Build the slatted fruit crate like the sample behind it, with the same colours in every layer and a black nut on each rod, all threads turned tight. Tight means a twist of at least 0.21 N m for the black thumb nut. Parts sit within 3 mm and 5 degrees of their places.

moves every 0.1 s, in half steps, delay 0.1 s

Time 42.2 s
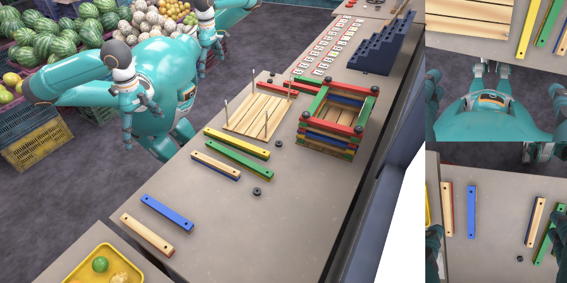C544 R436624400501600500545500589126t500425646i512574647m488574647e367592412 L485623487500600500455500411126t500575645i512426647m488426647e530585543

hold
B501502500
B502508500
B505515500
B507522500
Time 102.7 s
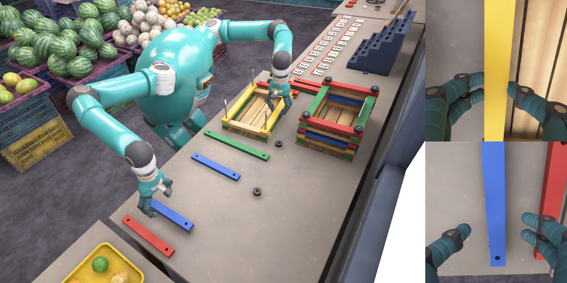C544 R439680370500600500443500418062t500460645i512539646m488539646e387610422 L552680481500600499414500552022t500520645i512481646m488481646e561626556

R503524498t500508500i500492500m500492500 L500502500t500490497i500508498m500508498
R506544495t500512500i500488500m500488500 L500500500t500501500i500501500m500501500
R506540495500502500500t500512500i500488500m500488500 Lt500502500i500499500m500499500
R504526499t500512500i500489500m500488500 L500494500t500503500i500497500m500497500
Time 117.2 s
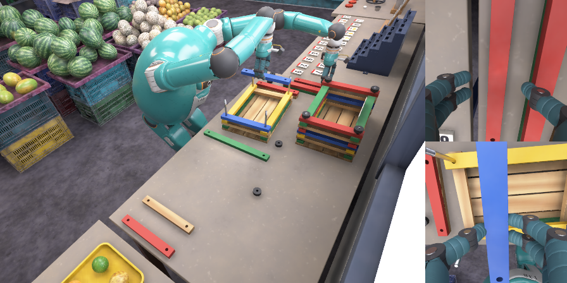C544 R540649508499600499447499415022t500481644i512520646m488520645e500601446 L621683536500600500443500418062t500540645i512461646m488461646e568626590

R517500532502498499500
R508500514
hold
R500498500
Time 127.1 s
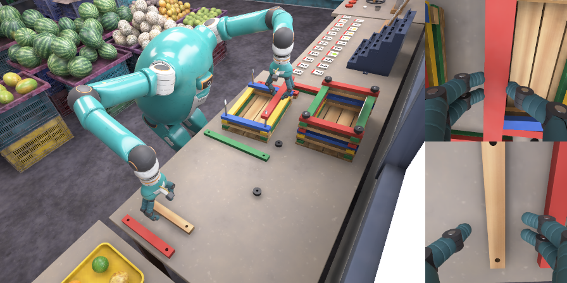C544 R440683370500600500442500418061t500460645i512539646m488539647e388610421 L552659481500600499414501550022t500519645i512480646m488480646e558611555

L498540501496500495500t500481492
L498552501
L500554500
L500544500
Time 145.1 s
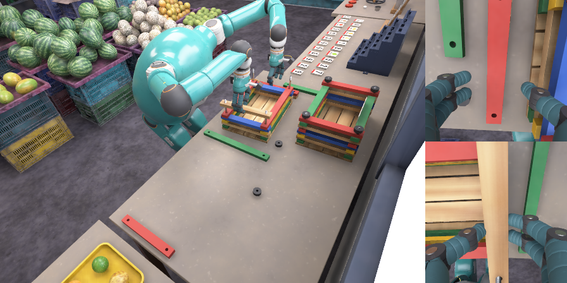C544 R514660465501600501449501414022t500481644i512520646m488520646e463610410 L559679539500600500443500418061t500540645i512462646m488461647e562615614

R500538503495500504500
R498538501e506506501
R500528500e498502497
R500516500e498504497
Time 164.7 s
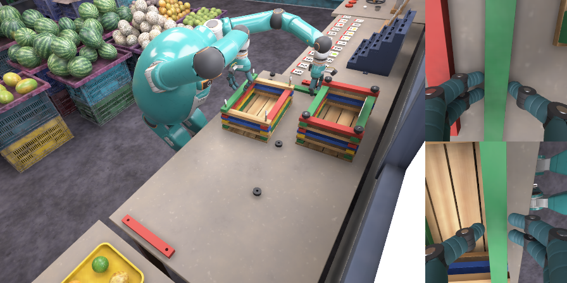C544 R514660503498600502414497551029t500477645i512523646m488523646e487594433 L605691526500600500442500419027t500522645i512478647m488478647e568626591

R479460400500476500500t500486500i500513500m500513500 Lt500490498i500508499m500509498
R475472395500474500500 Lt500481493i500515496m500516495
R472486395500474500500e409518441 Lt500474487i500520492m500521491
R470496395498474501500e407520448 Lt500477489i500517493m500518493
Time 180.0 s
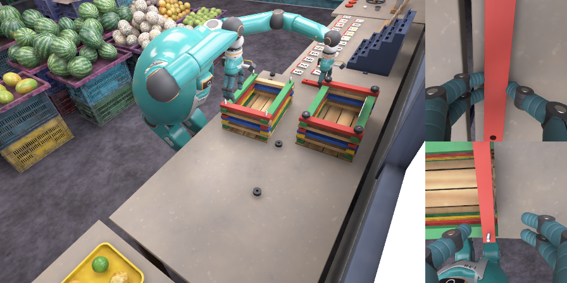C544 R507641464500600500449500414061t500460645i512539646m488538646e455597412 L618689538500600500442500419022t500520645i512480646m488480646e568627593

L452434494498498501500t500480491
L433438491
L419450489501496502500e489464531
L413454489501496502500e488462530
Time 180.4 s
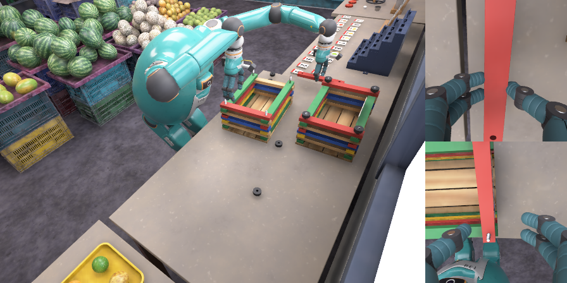C544 R507641464500600500449500414061t500460645i512539646m488538646e455597412 L609676536501600500443500418022t500520645i512480646m488480646e566620599

L411454490e489472526
L410454488498498501500e490474520
L413456489500496503500
L413454489500496503500
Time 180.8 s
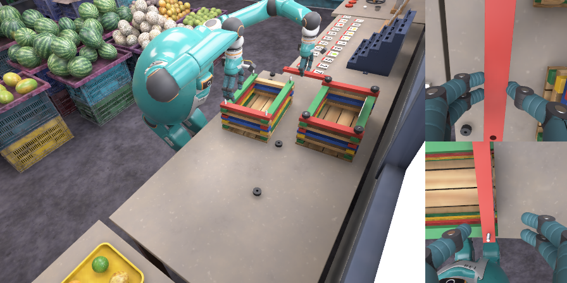C544 R507641464500600500449500414061t500460645i512539646m488538646e455597412 L589666534501600500444500417022t500520645i512480646m488480646e564613605

L412456487
L413454489500498500500
L413454489500496500500
L420460491
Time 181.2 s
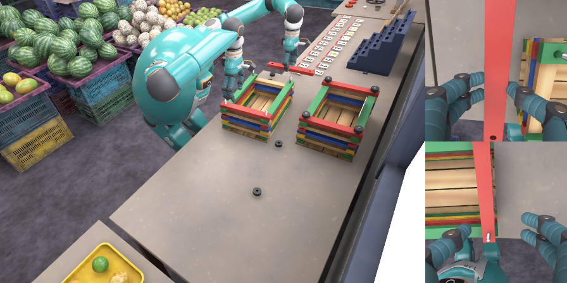C544 R507641464500600500449500414061t500460645i512539646m488538646e455597412 L570656532501600500446500416022t500520645i512480646m488480646e562608606

L433470491500498503500e493474490
L451480492500498503500
L469490496
L486496498
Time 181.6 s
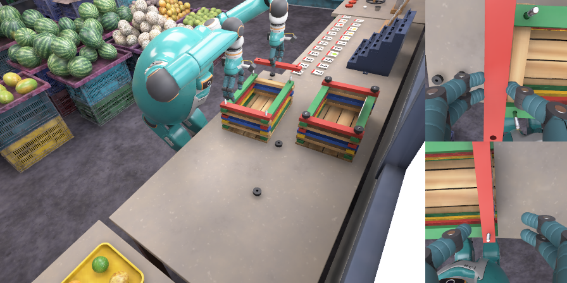C544 R507641464500600500449500414061t500460645i512539646m488538646e455597412 L554649530500600500448500414022t500520645i512480646m488480646e561602604

hold
hold
L500500500
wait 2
L492500486
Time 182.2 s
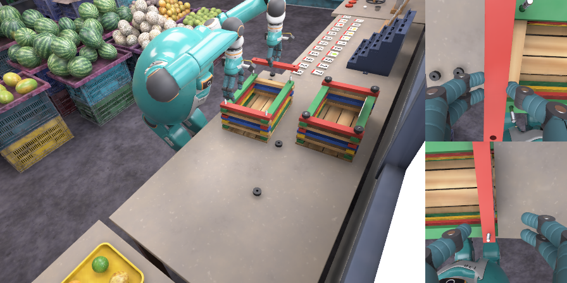C544 R507641464500600500449500414061t500460645i512539646m488538646e455597412 L553649530500600500448500415022t500520645i512480646m488480646e561602603

L485502474499500498500
L481504469
L481506472499500498500
L487506480
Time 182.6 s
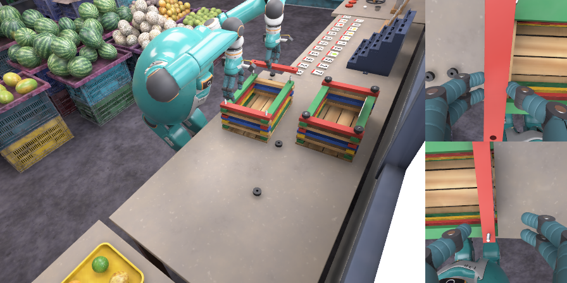C544 R507641464500600500449500414061t500460645i512539646m488538646e455597412 L550650525501600500448500415022t500520645i512480646m488480646e562602599

L493508490
L498510497
L499510498
L500514500
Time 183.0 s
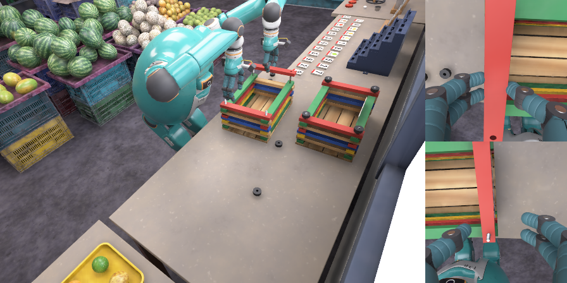C544 R507641464500600500449500414061t500460645i512539646m488538646e455597412 L548651522501600499448500414022t500520645i512480646m488480646e562602596

L500518500
L501522502
L500524503
L498524501
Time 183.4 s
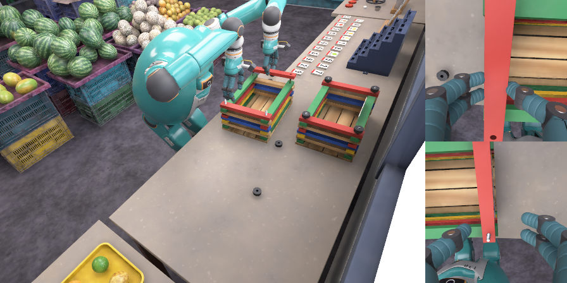C544 R507641464500600500449500414061t500460645i512539646m488538646e455597412 L548655522501600499448500414022t500520645i512480646m488480646e563604596

L500520500
L500512500
hold
Lt500479491i500518494m500518494
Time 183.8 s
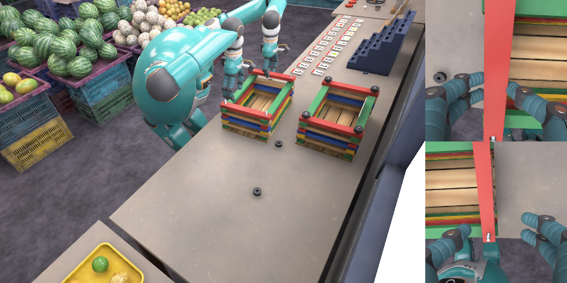C544 R507641464500600500449500414061t500460645i512539646m488538646e455597412 L548658522501600499448500414022t500519644i512480646m488480646e563606596

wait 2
L500504500
L501498502
L503498500
L502500499
L500506500
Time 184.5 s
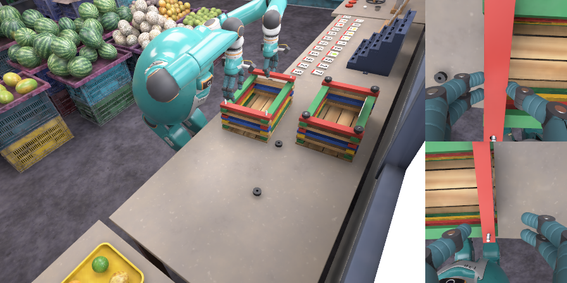C544 R507641464500600500449500414061t500460645i512539646m488538646e455597412 L549658522501600499448500414022t500519644i512480646m488480646e563606596

L500510500
L500508500
hold
Lt500480492i500517494m500517494
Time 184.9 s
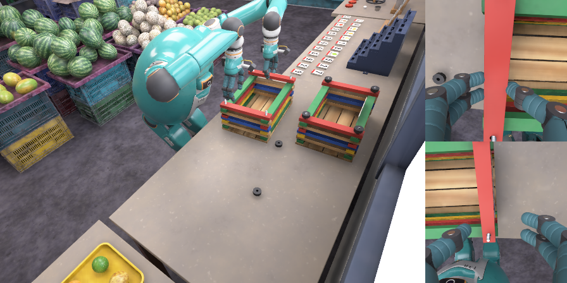C544 R507641464500600500449500414061t500460645i512539646m488538646e455597412 L549659522501600499448500414022t500519644i512480646m488480646e563606596

hold
L500500500
L500508500503500498500e498494491
L499516498508500497500
L499510498505500496500
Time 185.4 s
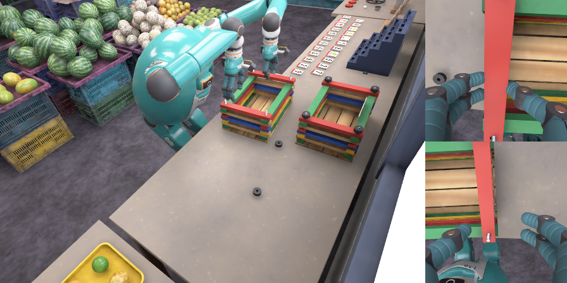C544 R507641464500600500449500414061t500460645i512539646m488538646e455597412 L549661522502600501448502414022t500520645i512480646m488480646e563606595

L500504500503500498500
hold
L500500500500500500500
Lt500485495i500512496m500512496
Lt500495499i500504499m500504499
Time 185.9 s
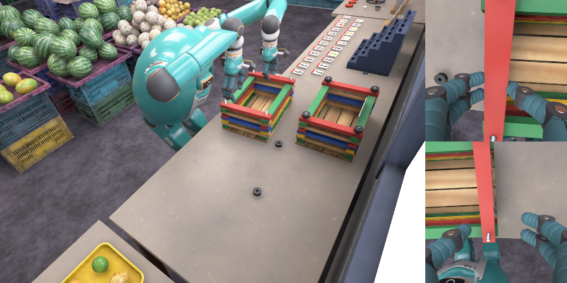C544 R507641464500600500449500414061t500460645i512539646m488538646e455597412 L549661522503600503448504414022t500520645i512480646m488480646e563606593

L500498500t500501500i500499500m500499500
Lt500502500i500498500m500498500
L500494500t500503500i500497500m500497500
L500476500500498500500t500503500i500496500m500496500
L500458500500492500500t500512500i500488500m500488500
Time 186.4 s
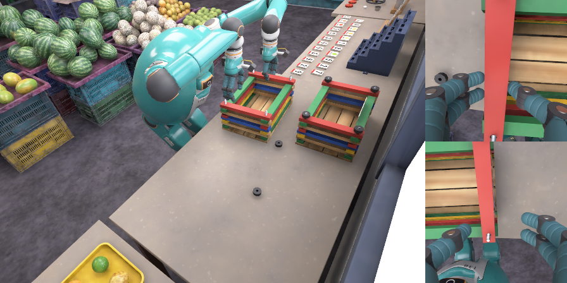C544 R507641464500600500449500414061t500460645i512539646m488538646e455597412 L548661522503600503448504414028t500523645i512478646m488478646e563605594

L500450500498470501500t500516500i500484500m500484500
L502454499497450500500
L500462497497440500500e488472501
L500474500498436501500t500503500e488474501
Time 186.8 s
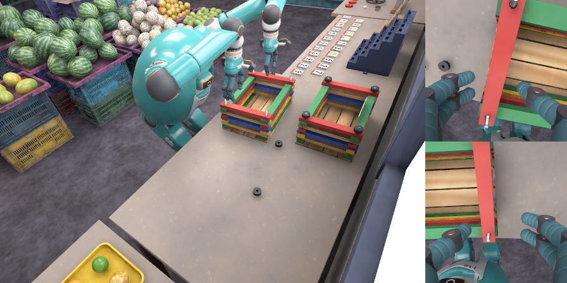C544 R507641464500600500449500414061t500460645i512539646m488538646e455597412 L549651522503600502467503405056t500537645i512464647m488464647e562601594

L502478499498434501500
L502480499497436500500
L500480500497436500500
L500478500497436502500
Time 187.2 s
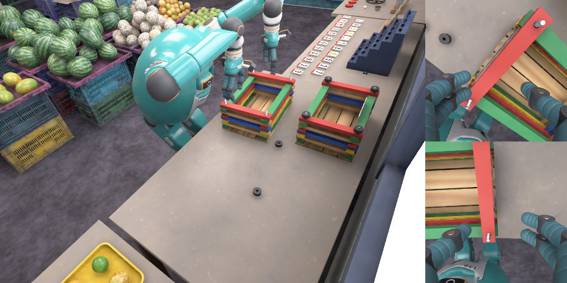C544 R507641464500600500449500414061t500460645i512539646m488538646e455597412 L549646522501600501516501401061t500540645i512461646m488461646e560596595

L502480499498444501500
L502486499500452500500e491482502
L500490500500466500500
L500492500500478500500
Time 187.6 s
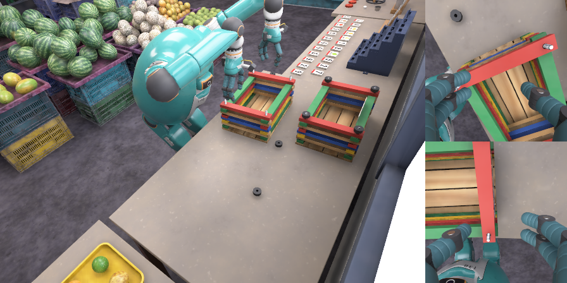C544 R507641464500600500449500414061t500460645i512539646m488538646e455597412 L549642522500600500555500417061t500540645i512461646m488461646e558593595

L500496500500490500500
hold
hold
R511496491500518500500t500491500i500508500m500508500
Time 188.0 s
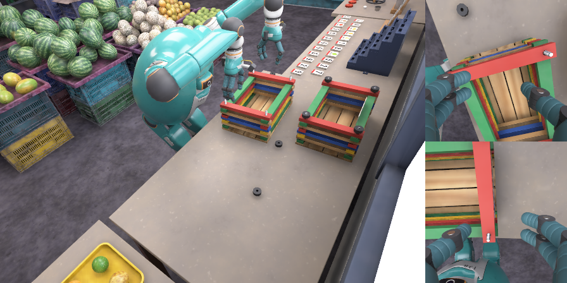C544 R507641464500600500449500414061t500460645i512539646m488538646e455597412 L549640522500600500564500423061t500540645i512461646m488461646e557592595

R524494482500536500500t500483500i500517500m500517500
R536500472500552500500t500480501i500523500m500523500
R544506466500564500500t500485501
R546510465500570500500t500489500
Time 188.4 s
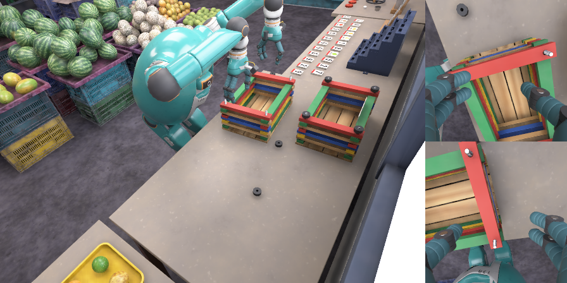C544 R512640460500600500429500429090t500446645i512553647m488553647e457597413 L548640522500600500563500423061t500540645i512461646m488461646e557592595

R548512463499570498500
R548514463499570498500e515498506
R546512465499570498500t500499500e516496508
R546512465499570498500e519498508
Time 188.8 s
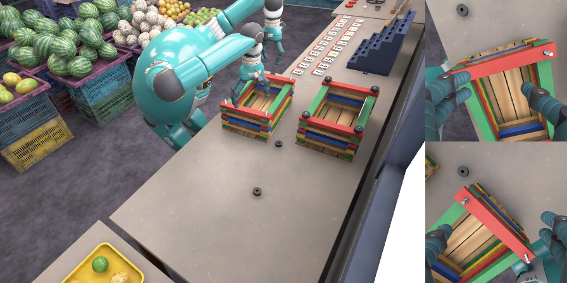C544 R522643452500600500403500475110t500436646i512563647m488562646e460598414 L549641522500600500563500423061t500540645i512461646m488461646e557592595

R548512463499572498500
R548512463499572498500t500501500
R546512465500570500500
R546514465500570500500
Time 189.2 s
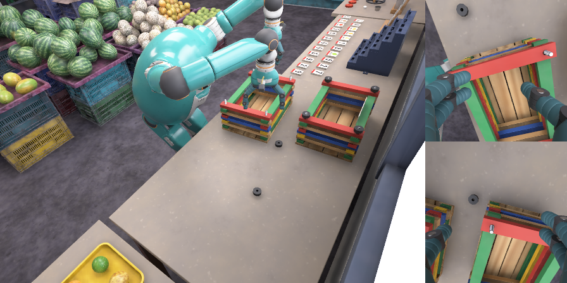C544 R533645444500600500404500529110t500435646i512563647m488562646e465598416 L549641522500600500563500423061t500540645i512461646m488461646e557592595

R548512463497570500500
R548512463497570500500e532498518
R546516465499568498500
R543534467499566498500
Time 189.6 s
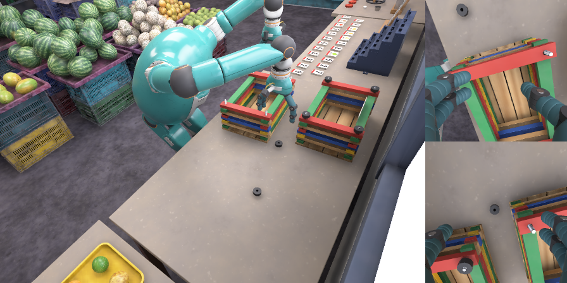C544 R543648436499600500433499574109t500436646i512563647m488562646e472599419 L549641522500600500563500423061t500540645i512461646m488461646e557592595

R538558471499558498500
R524584482499536498500
R508598494
R500598500500502500500
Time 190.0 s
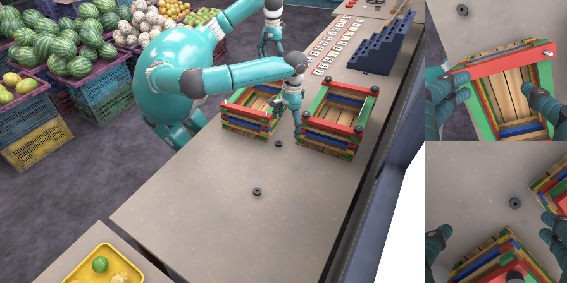C544 R551660430500600500468500595109t500436646i512563647m488562646e477604420 L549640522500600500563500423061t500540645i512461646m488461646e557592595

R500586500
R500562500e502518496
R498538501
R498518501
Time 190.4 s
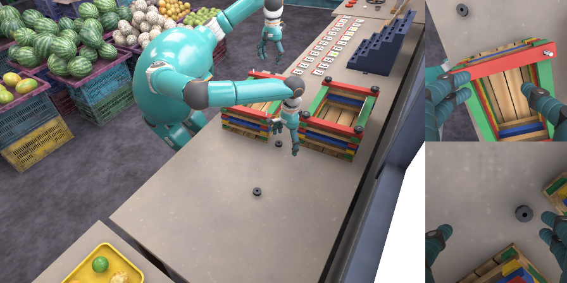C544 R551679430499600500469500595109t500436646i512563647m488562646e479611418 L549641522500600500563500423061t500540645i512461646m488461646e557592595

hold
hold
hold
R501504504
R502512509
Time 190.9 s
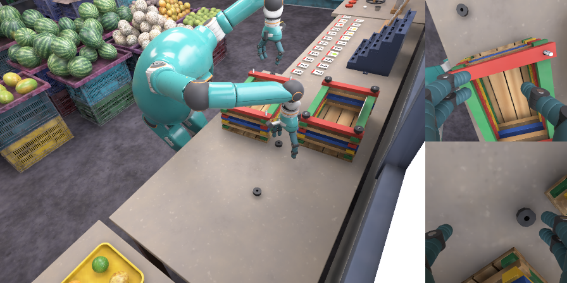C544 R551681430500600500469500595109t500436646i512563647m488562646e479612418 L549640522500600500563500423061t500540645i512461646m488461646e557592595

R500520510
R499524508
R499526506
R500526503
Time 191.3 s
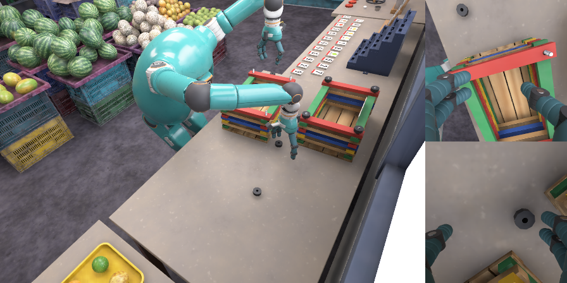C544 R551685432500600500469500595109t500436646i512563647m488562646e479613418 L549641522500600500563500423061t500540645i512461646m488461646e557592595

R500524500
R500520500
R500514500
R500512500
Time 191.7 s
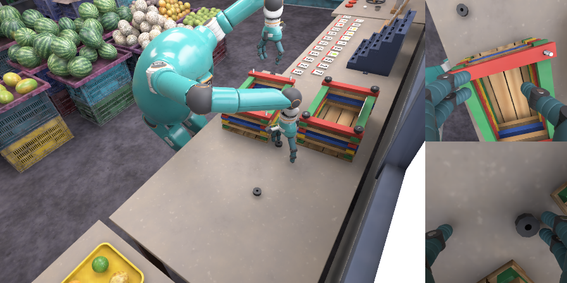C544 R551690432500600500469500595109t500436646i512563647m488562646e480616418 L549641522500600500563500423061t500540645i512461646m488461646e557592595

hold
hold
hold
R502500496t500508500i500491500m500491500
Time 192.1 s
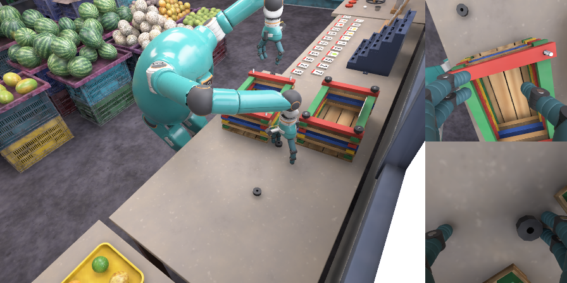C544 R551691432500600500469500595109t500436646i512563647m488562646e480616418 L549641522500600500563500423061t500540645i512461646m488461646e557592595

R502500493t500512500i500488500m500488500
R503500490i500488500m500488500
R503500490t500507500i500488500m500488500
R502500493t500504500i500488500m500488500
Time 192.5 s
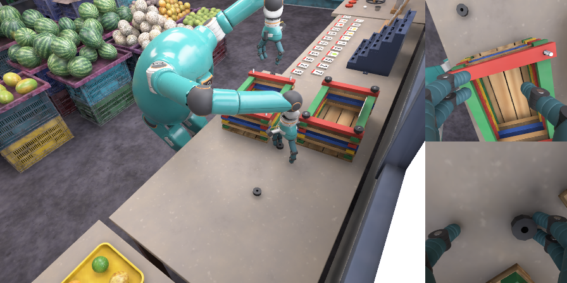C544 R552691431500600500469500595087t500447646i512551647m488551646e480617418 L549641522500600500563500423061t500540645i512461646m488461646e557592595

R502498496t500504500i500490500m500489500
R498494507t500506500i500495500m500495500
R495488516t500509500i500497500m500497500
R495482514t500498500i500499500 L500500500
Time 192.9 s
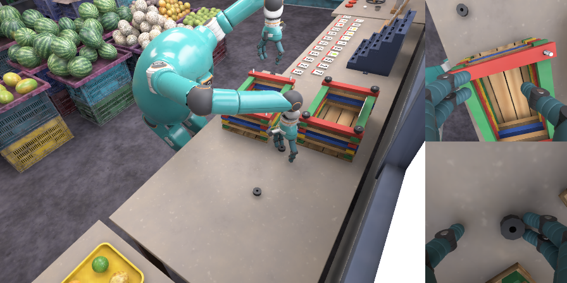C544 R552691431500600500469500595071t500453646i512541647m488541646e480617418 L549641522500600500563500423061t500540645i512461646m488461646e557592595

R498476507t500505500i500492500m500492500
R500472503t500503500i500499500m500499500
R500472500t500504500
R502480499t500502500i500500499m500501500
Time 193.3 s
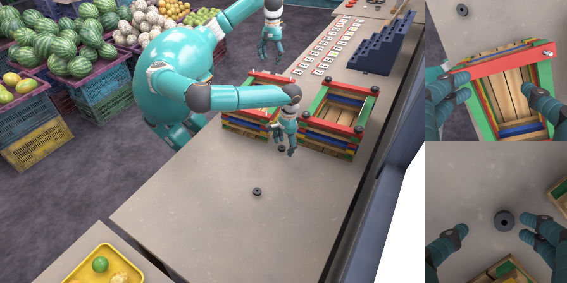C544 R551685433500600500469500595063t500457646i512537647m488537646e480614418 L549641522500600500563500423061t500540645i512461646m488461646e557592595

R500486500t500502500i500501500m500502500
Ri500501500m500501500
R500498500
hold
